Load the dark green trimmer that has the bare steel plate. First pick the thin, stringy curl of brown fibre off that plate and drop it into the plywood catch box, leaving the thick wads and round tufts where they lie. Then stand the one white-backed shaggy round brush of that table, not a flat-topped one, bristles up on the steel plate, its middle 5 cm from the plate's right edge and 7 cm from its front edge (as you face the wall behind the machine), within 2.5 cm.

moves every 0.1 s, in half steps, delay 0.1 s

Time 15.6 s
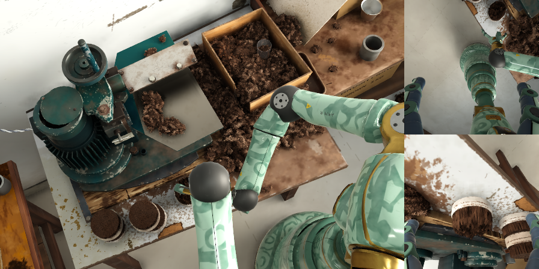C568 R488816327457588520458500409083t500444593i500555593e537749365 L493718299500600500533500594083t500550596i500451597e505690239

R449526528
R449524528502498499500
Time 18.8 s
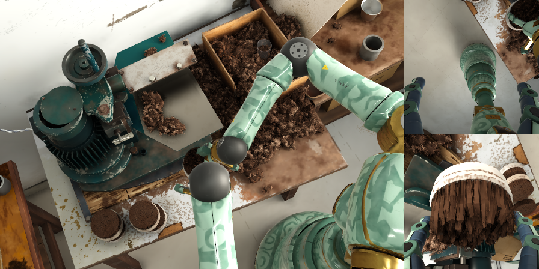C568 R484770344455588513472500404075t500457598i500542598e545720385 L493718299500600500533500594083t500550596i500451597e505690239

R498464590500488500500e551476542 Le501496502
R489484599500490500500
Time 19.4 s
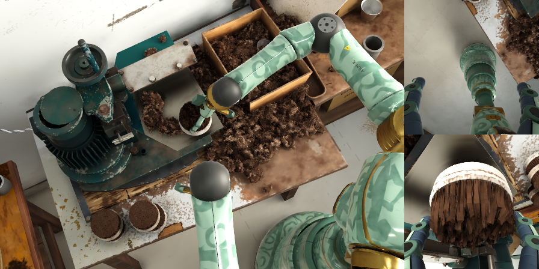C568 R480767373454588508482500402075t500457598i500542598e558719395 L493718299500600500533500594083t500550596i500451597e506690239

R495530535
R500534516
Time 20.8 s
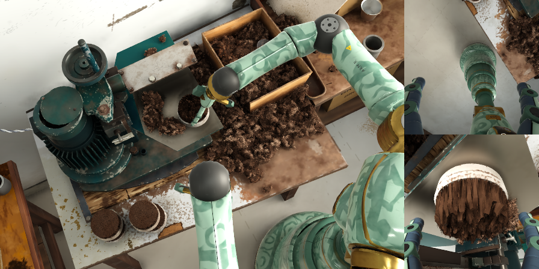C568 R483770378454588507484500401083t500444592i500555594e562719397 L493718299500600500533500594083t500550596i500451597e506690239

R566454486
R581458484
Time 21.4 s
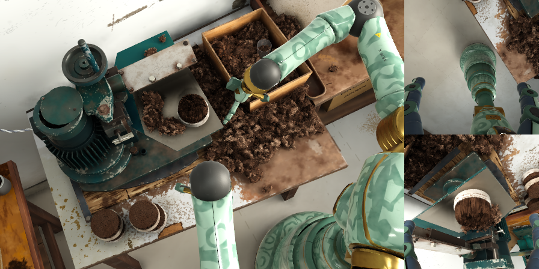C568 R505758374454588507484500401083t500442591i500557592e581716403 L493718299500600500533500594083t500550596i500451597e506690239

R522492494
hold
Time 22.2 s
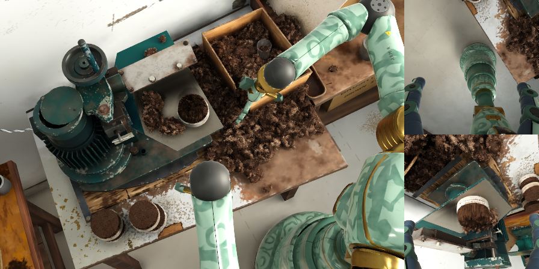C568 R509756373454588507484500401083t500442591i500557592e583716403 L493718299500600500533500594083t500550596i500451597e506690239

hold
hold
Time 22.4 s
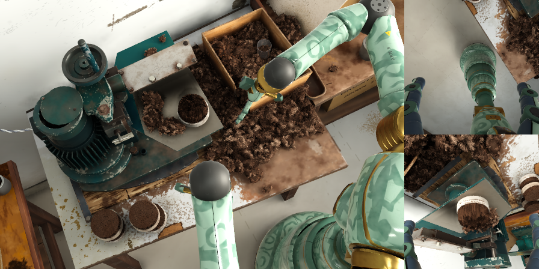C568 R509756373454588507484500401083t500442591i500557592e583716403 L493718299500600500533500594083t500550596i500451597e506690239

done
